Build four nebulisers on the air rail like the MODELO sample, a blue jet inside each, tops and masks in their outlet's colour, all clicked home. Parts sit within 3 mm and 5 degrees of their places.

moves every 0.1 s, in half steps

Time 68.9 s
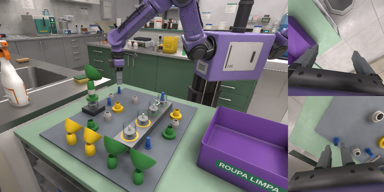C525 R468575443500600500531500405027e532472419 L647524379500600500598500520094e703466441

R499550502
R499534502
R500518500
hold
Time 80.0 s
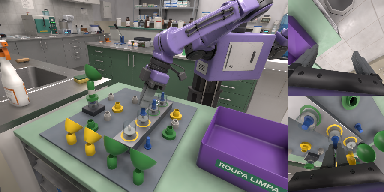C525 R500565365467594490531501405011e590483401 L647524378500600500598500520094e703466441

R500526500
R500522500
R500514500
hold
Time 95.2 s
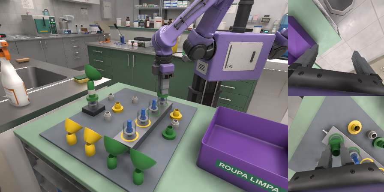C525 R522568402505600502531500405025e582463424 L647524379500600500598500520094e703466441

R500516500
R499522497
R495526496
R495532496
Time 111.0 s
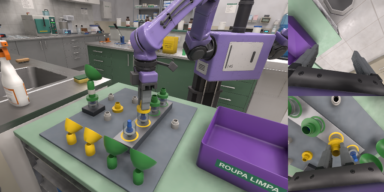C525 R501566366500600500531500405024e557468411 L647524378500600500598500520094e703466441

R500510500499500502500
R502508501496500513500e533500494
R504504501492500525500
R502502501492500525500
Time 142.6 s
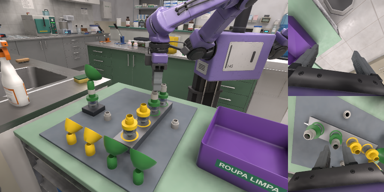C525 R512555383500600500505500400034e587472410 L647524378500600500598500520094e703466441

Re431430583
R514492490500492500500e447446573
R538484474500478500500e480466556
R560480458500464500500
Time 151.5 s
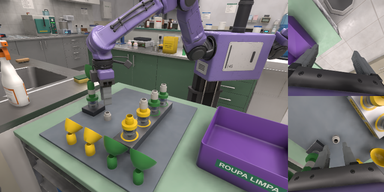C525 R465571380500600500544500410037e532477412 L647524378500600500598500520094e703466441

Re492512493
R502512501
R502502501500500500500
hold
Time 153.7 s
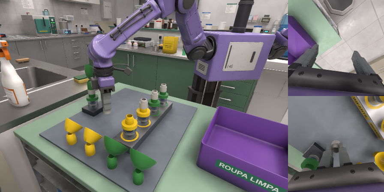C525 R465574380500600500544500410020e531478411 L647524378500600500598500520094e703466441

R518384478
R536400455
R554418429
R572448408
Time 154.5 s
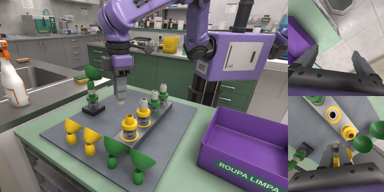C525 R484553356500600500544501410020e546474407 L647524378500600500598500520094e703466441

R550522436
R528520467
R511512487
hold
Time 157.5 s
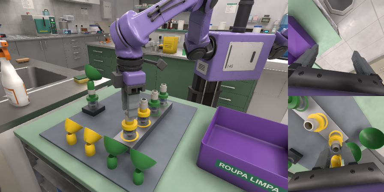C525 R490561347499600499544500410034e548478402 L647524379500600500598500520094e703466441

R500498500
R498482499501502498500
R497466495499506497496
R495460484494518498500
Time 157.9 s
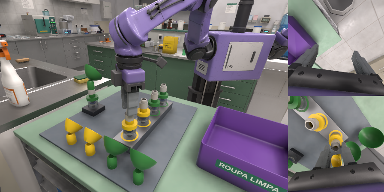C525 R490558347500600499543499410030e548477403 L647524378500600500598500520094e703466441

R492468474489528496500
R488480465487538496500
R485492462485540495500
R484498459485542495500
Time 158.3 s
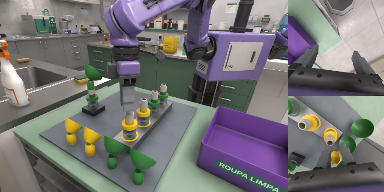C525 R488554342501600493526493404030e546478403 L647524379500600500598500520094e703466441

R484500459482542496500
R486498460482542498500e500512487
R486498460481542500500
R484498459483542501500
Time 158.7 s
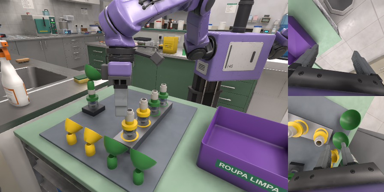C525 R486554335500598483502483402030e545480401 L647524379500600500598500520094e703466441

R483500461483542501500
R481502460482542503500
R483508463484540503500
R485522470486532504500
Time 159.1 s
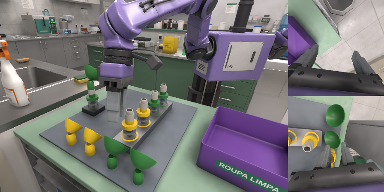C525 R483554329494596474478473406030e546482399 L647524378500600500598500520094e703466441

R490534480491522503500
R495532488
R497520495497506501500
hold
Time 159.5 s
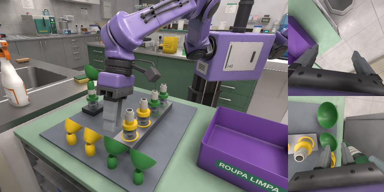C525 R482559326490595471470469410030e547484397 L647524378500600500598500520094e703466441

hold
hold
hold
R498502499500510500500
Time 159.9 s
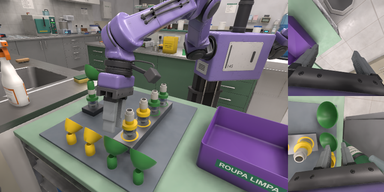C525 R482559326490595471469469410030e547484397 L647524379500600500598500520094e703466441

R496506499500518500500
R496512499500528500500
R495516496500532500500
R492532493500526500500
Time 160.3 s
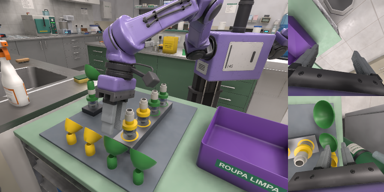C525 R481561326486595472458469415030e548486395 L647524379500600500598500520094e703466441

R489544488500518500500
R489550488
R492544487
R496528492
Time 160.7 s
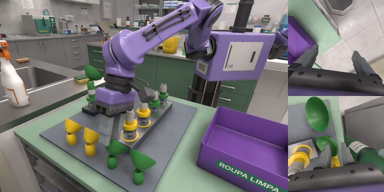C525 R479568323484595474451469418030e547491392 L647524378500600500598500520094e703466441

hold
hold
R502500501500500500470
R500500500
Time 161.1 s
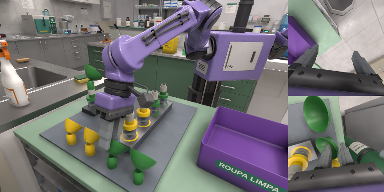C525 R479570323484595474451469418012e547492392 L647524379500600500598500520094e703466441

hold
hold
R500498500e505502497
R500480500e506496500
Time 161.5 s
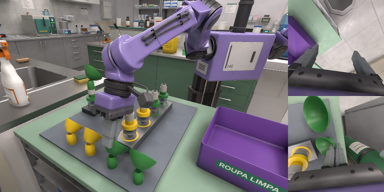C525 R479570323484595474451469418006e547492391 L647524379500600500598500520094e703466441

R500454500e508486507
R500424500e506474515
R502402501e504468520
R504388506500496500500e505462525
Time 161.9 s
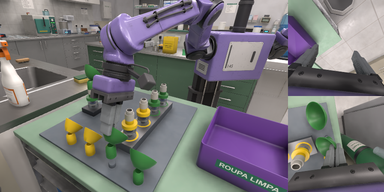C525 R479558323484595474451469418006e548489393 L647524378500600500598500520094e703466441

R511386512500492500500
R525392525500482500500
R541406541500472500500
R555430556500462500500
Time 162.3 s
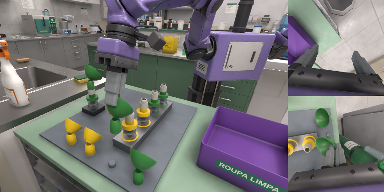C525 R483540327487595472460469414006e551480399 L647524378500600500598500520094e703466441

R563454565500456500500
R568476568501454498500
R568490568503452499500
R568498570503452499500e535454562
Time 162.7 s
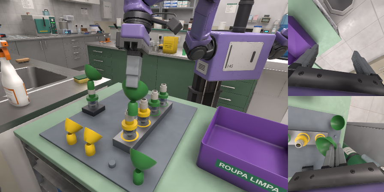C525 R494536338494595469484469406006e557469410 L647524379500600500598500520094e703466441

R565500572503452499500
R564498575503452499500e533464561
R559498576501452498500e538472552
R556498579500452500500e548480541
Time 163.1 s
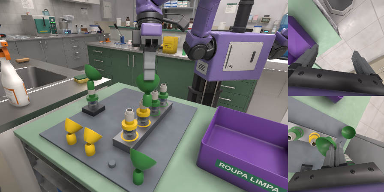C525 R504535351503595469510469405006e563462420 L647524379500600500598500520094e703466441

R552500580500452500500e553488530
R549500581502452501500e555492524
R545500582503450499500e553496519
R542498585503450499500e550500514
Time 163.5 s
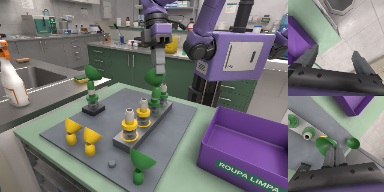C525 R512535364511595471535469412006e572460426 L647524378500600500598500520094e703466441

R537498588501452498500e544500519
R534498591501452498500e541500517
R529500593500452500500e536500520
R529500593502452501500e536502514
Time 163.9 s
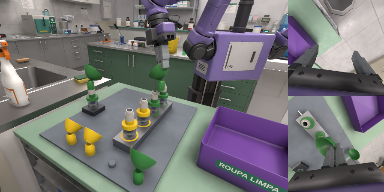C525 R518534379519595475558469425006e579460429 L647524378500600500598500520094e703466441

R526500595502452501500e538508506
R526498595503452499500e535510501
R525500592503452499500e534510500
R523508579503458499500e525506502
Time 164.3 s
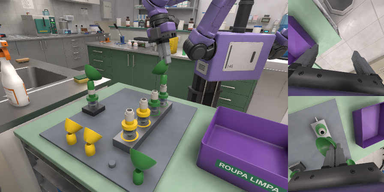C525 R521534393524595480574469440006e585461430 L647524378500600500598500520094e703466441

R518516562500468500500e514504502
R510516539500480500500
hold
hold
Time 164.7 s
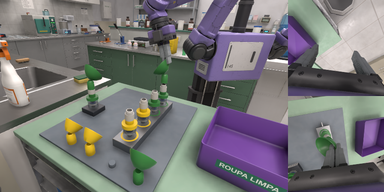C525 R524536401526595484582469452006e587462431 L647524379500600500598500520094e703466441

R500502500
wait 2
R499506502
R497510501e500506481
R497516501e502510473
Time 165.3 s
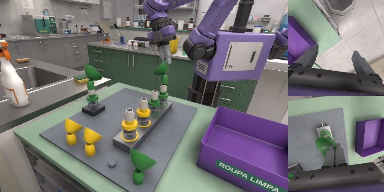C525 R523537401526595484582469452006e587462430 L647524379500600500598500520094e703466441

R498516499e504512470
R500520500e502510475
R500518500
R499514502
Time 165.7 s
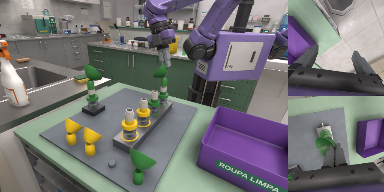C525 R523540401527595484582469452006e587464426 L647524378500600500598500520094e703466441

R499508502
hold
R500502500502500501500
hold
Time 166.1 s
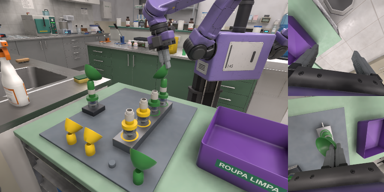C525 R523541401527595484582469452006e587464425 L647524379500600500598500520094e703466441

hold
hold
R498510499
R499516497
R497524495
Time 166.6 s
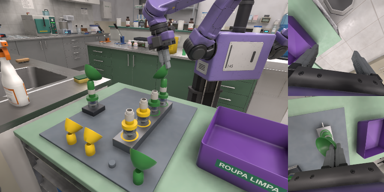C525 R523541401527595484582469452006e587464425 L647524379500600500598500520094e703466441

R498530493
hold
hold
hold
R497518497
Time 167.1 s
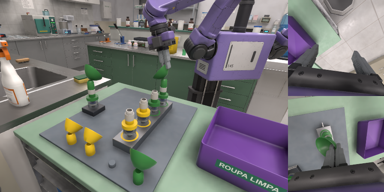C525 R523541401527595484582469452006e586464424 L648524379500600500598500520094e703466441

R493504496
hold
L495500496
R495504496499500502500
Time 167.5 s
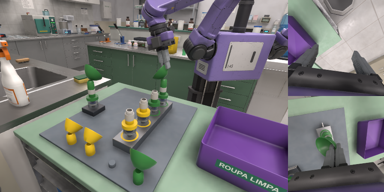C525 R523541400528595485582469452006e586463425 L647524379500600500598500520094e703466441

hold
R497504497499500502521
hold
hold
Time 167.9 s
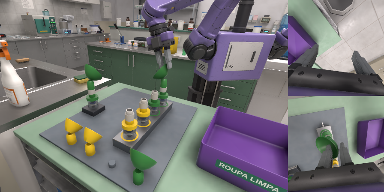C525 R523542400527595485582469452027e585463425 L647524379500600500598500520094e703466441

hold
R501488503
R499464504
R492436499500502500500e503490522
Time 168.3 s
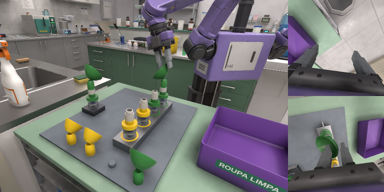C525 R522540400527595485582469452027e586463426 L647524378500600500598500520094e703466441

R482410492498508499500e502494513
R473400474498518499503e494498498
R463408452500528500500e483498488
R457430431500538500500e470498482
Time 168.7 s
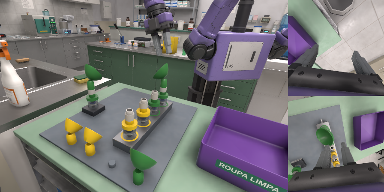C525 R519525397526595482578469446030e585462427 L647524379500600500598500520094e703466441

R453456418500546500500e464502474
R451476411498550499500e465506465
R452490409498550499500e467510460
R454496407498550499500e469514458
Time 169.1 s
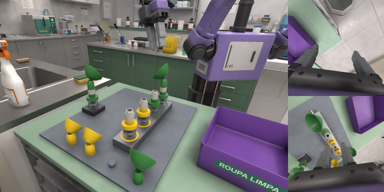C525 R511519383520595476561469427030e580463422 L647524378500600500598500520094e703466441

R457500406497550501500e472518457
R461500405497550501500e476520457
R463500406497550501500e478522457
R468500405497550501500e482524458
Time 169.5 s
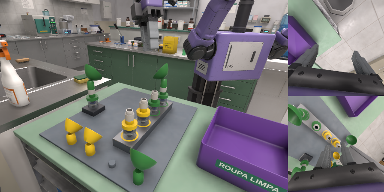C525 R504519368512595471538469413030e575466415 L647524378500600500598500520094e703466441

R472500405500550500500e483526456
R479500403500550500500e486528458
R482500401498550499500e486530458
R488500401497550501500
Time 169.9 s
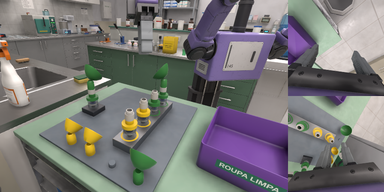C525 R500518352504595469512469406030e572470408 L647525378500600500598500520094e703466441

R490500402497550501500
R494500401497550501500
R497502400497552501500
R499508401499550502500e481546454
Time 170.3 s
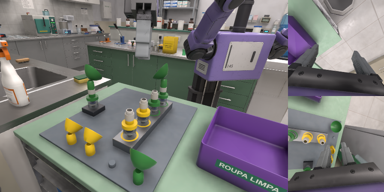C525 R499518336495595469485469406030e569476401 L647525378500600500598500520094e703466441

R501520399500550500500e478552451
R501542406500546500500e480558451
R500572416498542499500e486562453
R498600436497532501500e501562458
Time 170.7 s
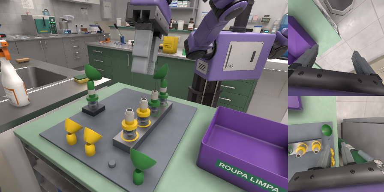C525 R499524320487595472461469413030e566485393 L647525378500600500598500520094e703466441

R498620461497520501500e514558463
R498628480e523552469
R500632494e525550475
R498622499e520546477
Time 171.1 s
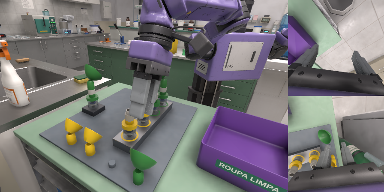C525 R499544315484595473453468417030e568494388 L647525378500600500598500520094e703466441

R499604502e514540482
R499572502
R499540502
hold
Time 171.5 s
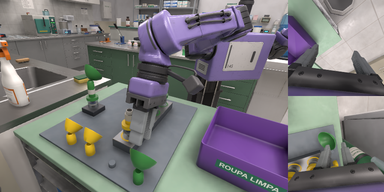C525 R498558315484595472453468417030e570499385 L647525378500600500598500520094e703466441

hold
hold
hold
R501512498501502498500
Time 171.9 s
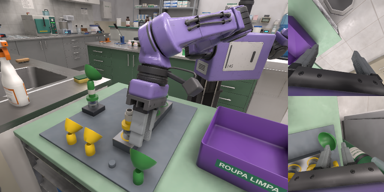C525 R498559315484595472453468418030e570499385 L647525378500600500598500520094e703466441

R502526494
R499544491
R496552486501500498500
R494550487
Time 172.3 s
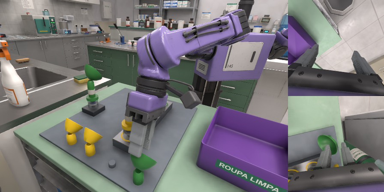C525 R498566313485595473452469418030e569502384 L647525378500600500598500520094e703466441

R494542487
R496526492
hold
R500502500
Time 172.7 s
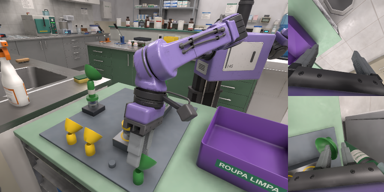C525 R497570312485595473452469418030e567505383 L647525378500600500598500520094e703466441

R500500500500500500470
hold
R500500500
hold
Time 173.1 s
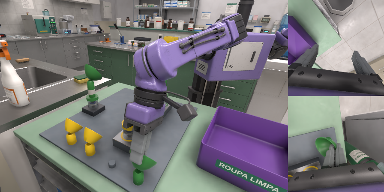C525 R497570312485595473452469418006e567505383 L647525378500600500598500520094e703466441

R499496502
R500480500e504498501
R501456503
R504426506500496500500
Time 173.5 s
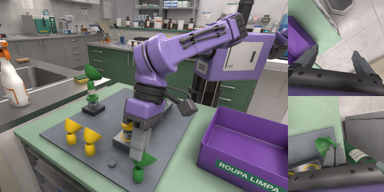C525 R497566312485595473452469418006e567504383 L647525378500600500598500520094e703466441

R508404513500490500500
R518398529500480500500e519442525
R526406544500470500500
R532426557500462500500
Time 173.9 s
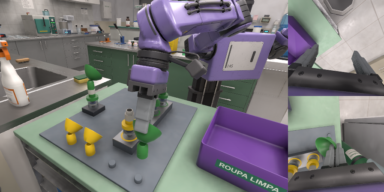C525 R500550317488595471463469413006e570495387 L647525378500600500598500520094e703466441

R537446562502458501500
R539464567502454501500
R539476567502454501500
R538484569500454500500e535464535
